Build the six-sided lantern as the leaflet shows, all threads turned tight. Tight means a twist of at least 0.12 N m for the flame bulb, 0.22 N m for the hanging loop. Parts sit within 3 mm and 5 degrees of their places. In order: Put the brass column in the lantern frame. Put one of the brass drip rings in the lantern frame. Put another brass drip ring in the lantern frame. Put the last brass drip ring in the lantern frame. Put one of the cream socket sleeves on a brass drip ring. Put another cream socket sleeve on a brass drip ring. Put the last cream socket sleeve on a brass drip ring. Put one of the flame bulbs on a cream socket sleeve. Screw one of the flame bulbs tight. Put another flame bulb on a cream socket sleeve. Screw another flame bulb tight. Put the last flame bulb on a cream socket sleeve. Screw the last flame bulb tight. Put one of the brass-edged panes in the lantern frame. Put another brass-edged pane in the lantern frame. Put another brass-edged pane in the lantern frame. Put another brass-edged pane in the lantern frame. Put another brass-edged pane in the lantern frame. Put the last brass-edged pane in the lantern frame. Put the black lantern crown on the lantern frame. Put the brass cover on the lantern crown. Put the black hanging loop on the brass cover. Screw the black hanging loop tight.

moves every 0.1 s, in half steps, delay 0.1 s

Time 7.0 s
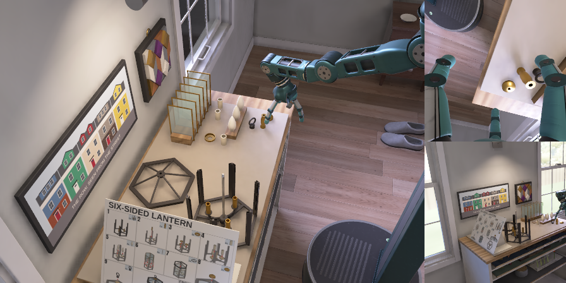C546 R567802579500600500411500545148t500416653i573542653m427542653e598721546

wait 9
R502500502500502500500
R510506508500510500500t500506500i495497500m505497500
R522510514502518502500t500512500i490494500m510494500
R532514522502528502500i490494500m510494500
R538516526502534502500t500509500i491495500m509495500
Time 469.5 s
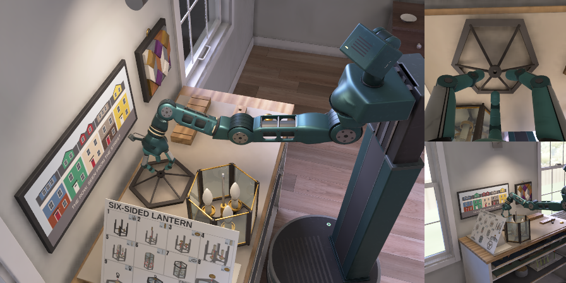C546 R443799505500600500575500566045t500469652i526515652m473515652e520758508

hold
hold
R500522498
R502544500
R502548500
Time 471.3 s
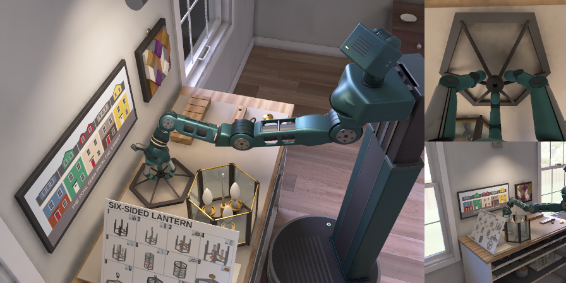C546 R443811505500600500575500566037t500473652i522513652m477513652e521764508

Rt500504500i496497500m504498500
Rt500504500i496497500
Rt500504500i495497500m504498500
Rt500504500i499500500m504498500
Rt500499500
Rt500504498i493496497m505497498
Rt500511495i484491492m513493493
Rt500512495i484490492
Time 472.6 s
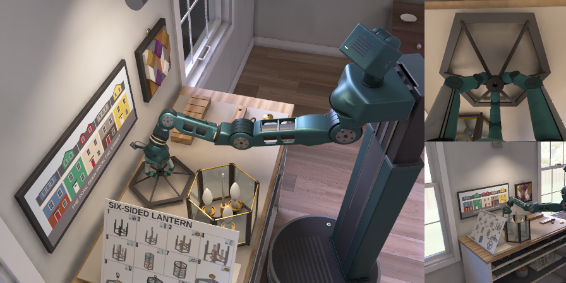C546 R443805505500600500575500566025t500478652i518510652m482510652e520760508

R512432498500506502500t500519491i475485485m522488487
R524462496502510502500
R540498496504512506500
R552524496504512508500
R544522496502510506500
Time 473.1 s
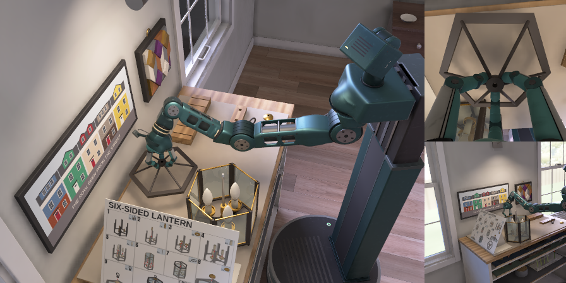C546 R450795504496600502580502561025t500479652i518510652m482510652e524774507

R520508498
R504498500
hold
hold
R502496500
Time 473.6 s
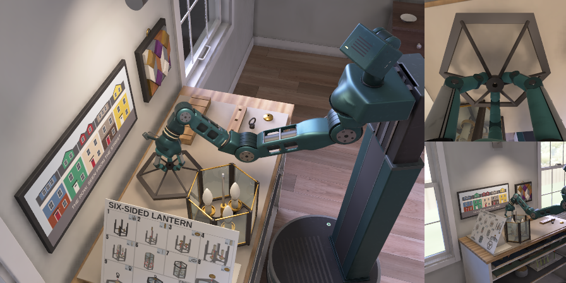C546 R454798504495600503581503558025t500479652i518510652m482510652e525777506

R502490500
R500482500e500486498
R500474500e500474498
R500466500e502468498
R502460500e500464500
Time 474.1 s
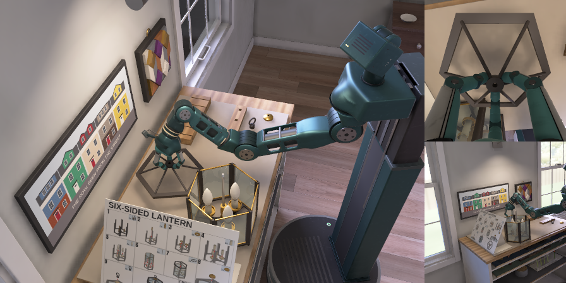C546 R454793504495600503581503558025t500479652i518510652m482510652e525773506

R502452500i476485485e498458500
R500452500i476485485e498456500
R500458500i476485485e500460500
R500460500i476485485e500462498
R502460500i476484485e500462500
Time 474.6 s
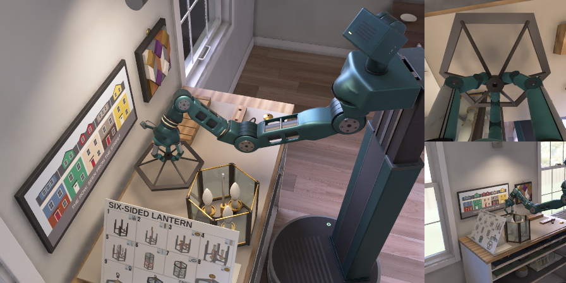C546 R454782504495600503581503558025t500479652i518510652m482510652e525762506

R502458500i476484485e500460500
R500456500i476484485e500460500
R500462500i476484485e500464498
R500464500i476484485e502466498
R500462500i476484485e502464498
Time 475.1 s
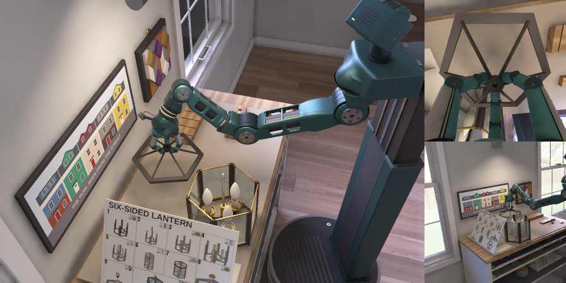C546 R454772504495600503581503558025t500479652i518510652m482510652e525751506

R502460500i476484485e500462500
R502460500i476484485e500462500
R502460500i476484485e500462500
R500458500i476484485e500462498
R500462500i476484485e500464498
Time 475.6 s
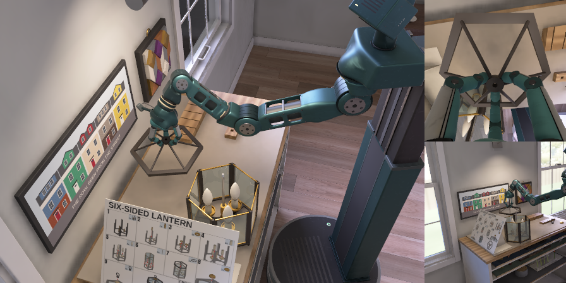C546 R454761504495600503581503558025t500479652i518510652m482510652e525741506

R500462500i476484485e500464498
R502464500i476484485e502466498
R502462500i476484485e502464498
R502458500i476484485e500460500
R500458500i476484485e500460500
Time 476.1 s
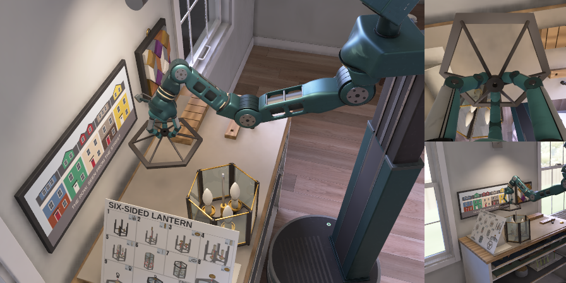C546 R454752504495600503581503558025t500479652i518510652m482510652e525731506

R500460500i476484485m522488487e500462500
R500460500i476484485m522488487e500462498
R502460500i477484485m522488487e500462498
R502460500i477484485m522488487e500462498
R502462500i477483485m522488487e500464500
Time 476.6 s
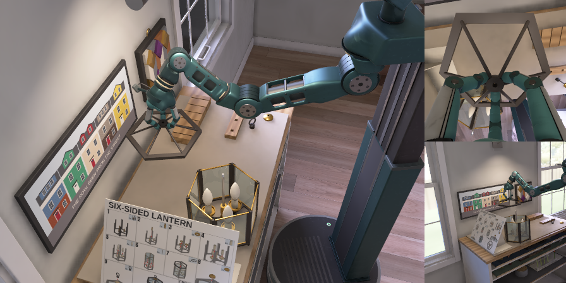C546 R454741504495600503581503558025t500479652i518510652m482510652e525721506

R500462500i477483485m522488487e500464500
R500464500i477483485m522488487e500464500
R500460500i477483484m522488487e500464498
R502464500i477483484m522488487e500466498
R502462500i477483485m522488487e502464498
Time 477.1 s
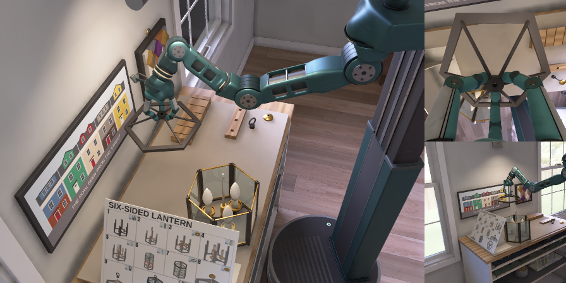C546 R453732504495600503581503558025t500479652i518510652m482510652e525712506

R502458500i477483485m522488487e502460498
R502458500i477483485m522488487e500460500
R502464500i477483485m522488487e502464498
R500472500i477483485m522488487e504468498
R500480500i477483485m522488487e502478498
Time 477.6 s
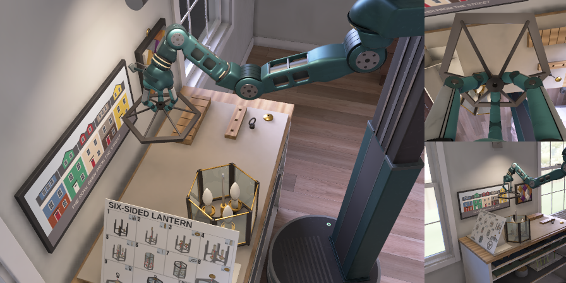C546 R454722504494600503581503558025t500479652i518510652m482510652e525702506

R502490500i477483485m522488487
Rt501519491i477483485m522488487
R500494500t501519491i477483485m522488487
Rt501519491i477483485m522488487
Rt501519491i477483485m522488487
